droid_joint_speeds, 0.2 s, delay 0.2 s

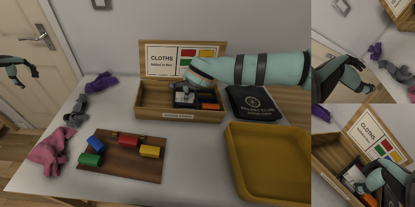R joints 104 45 -95 94 -137 72 -118, 591 -69 159, -1 -1 -100, 100 2 -1, 27, tips 14 19 105, 18 59 105, 4 59 105. L joints 58 98 -48 85 117 -63 18, 540 509 243, 0 0 -100, -100 7 0, 50, tips 13 -8 105, 18 -70 106, 4 -70 105. Torso joints 220. Base. Head 5 38. Camera 159 9 563, 68 7 -73, 9 -100 -1

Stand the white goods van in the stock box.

[-0.20, -0.06, -0.04, -0.15, -0.12, -0.19, 0.07, 0.84, 0.000, 0.000, 0.000, 0.000, 0.000, 0.000, 0.000, 0.000, 0.000, 0.00, 0.00, 0.00, 0.00, 0.00, 0.00, 0.00, 0.38, 0.000, 0.000, 0.000, 0.000, 0.000, 0.000, 0.000, 0.000, 0.000, 0.000, 0.000, 0.000, 0.00, 0.00, 0.00]
